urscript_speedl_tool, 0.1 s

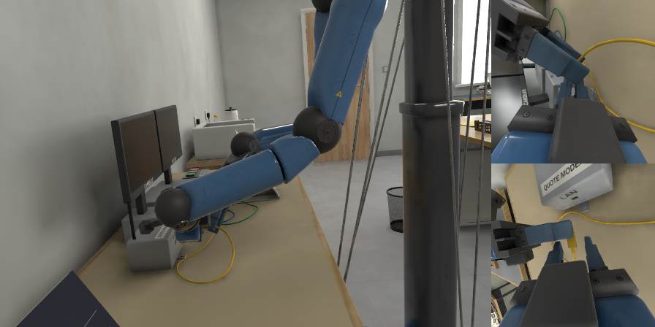R -113 334 914, -44 79 -44, 3 50 87, 44. L -148 331 908, 4 50 86, -2 86 -50, 12. Base. Camera 411, -2 20 98, 100 9 0

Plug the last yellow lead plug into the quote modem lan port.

speedl(in_tool([0.000, 0.000, 0.000, 0.00, 0.00, 0.00]), a=5) # right
rq_move(245) # right
speedl(in_tool([0.000, 0.000, 0.000, 0.00, 0.00, 0.00]), a=5) # left
rq_move(255) # left
set_base([0.000, 0.000, 0.00])
